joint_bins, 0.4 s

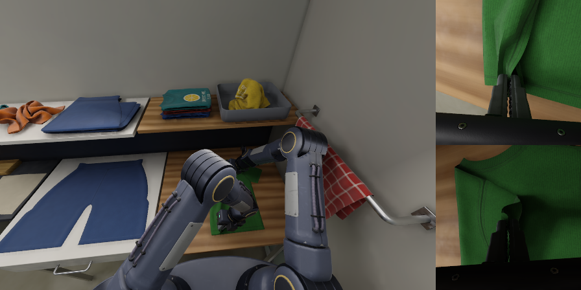R joints 0 58 -5 87 30 15 -29, 611 -120 816, 37 37 -85, 0 -92 -39, 3. L joints -54 71 -6 98 -28 50 75, 312 -44 796, 0 41 -91, 0 -91 -41, 2. Torso joints 534. Base. Head -5 43. Camera 56 -8 1553, 72 -6 -69, -8 -100 0

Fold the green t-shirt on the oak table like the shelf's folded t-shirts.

133 137 129 124 126 123 125 1 127 134 128 124 128 128 129 2 128 128 128 128 128 128
